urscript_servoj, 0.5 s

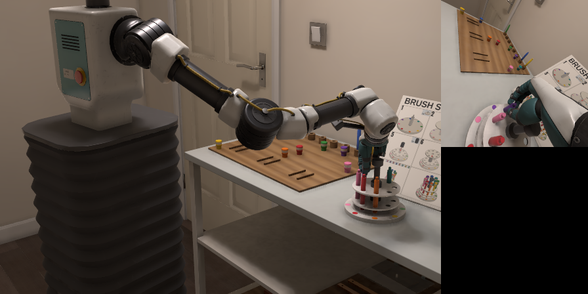R joints 21 53 69 84 -71 -55, 477 -521 113, 8 8 -99, 82 56 11, 4, tips 15 36 124, 24 56 125, 6 55 125, -10 43 56, -22 42 51. Torso joints 402. Base. Camera -850 -1287 691, 67 67 -32, 70 -71 -3
servoj([0.3627, 0.9210, 1.2051, 1.4621, -1.2345, -0.9575])
rq_move(244)
set_thumb([0.015, 0.036, 0.124])
set_index([0.024, 0.056, 0.125])
set_middle([0.006, 0.055, 0.125])
set_ring([-0.010, 0.043, 0.056])
set_little([-0.022, 0.042, 0.051])
set_torso([0.402])
set_base([0.000, 0.000, 0.0000])

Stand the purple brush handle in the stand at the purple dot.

servoj([0.3620, 0.9219, 1.2064, 1.4625, -1.2339, -0.9567])
rq_move(231)
set_thumb([0.015, 0.033, 0.124])
set_index([0.024, 0.059, 0.126])
set_middle([0.006, 0.058, 0.125])
set_base([0.000, 0.000, -0.0001])
